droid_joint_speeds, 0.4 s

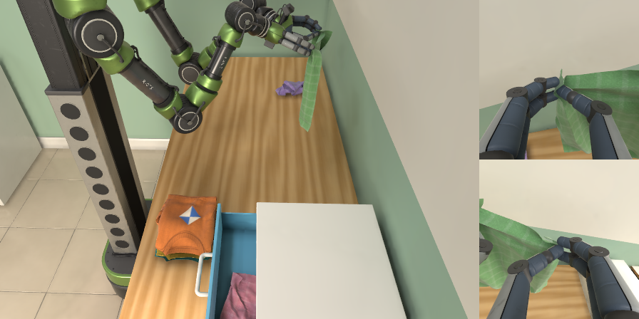R joints -30 25 123 -3 -89 86, 644 -9 1247, 91 -26 -34, -11 -91 40, 0, tips 0 -2 140, 12 6 145, -12 2 143. L joints -6 19 125 30 -84 60, 684 125 1245, 98 3 -20, -6 -91 -41, 0, tips 0 5 141, 12 -8 145, -12 -6 144. Torso joints 663. Base. Camera 472 -1086 1765, -3 74 -67, 100 3 -1

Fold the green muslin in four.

[-0.16, -0.65, 0.39, -0.04, 0.25, 0.04, 1.00, 0.000, 0.000, 0.000, 0.000, 0.000, 0.000, 0.000, 0.000, 0.000, -0.14, -0.75, 0.43, -0.18, 0.35, -0.01, 1.00, 0.000, 0.000, 0.000, 0.000, 0.000, 0.000, 0.000, 0.000, 0.000, 0.000, 0.000, 0.000, 0.000]
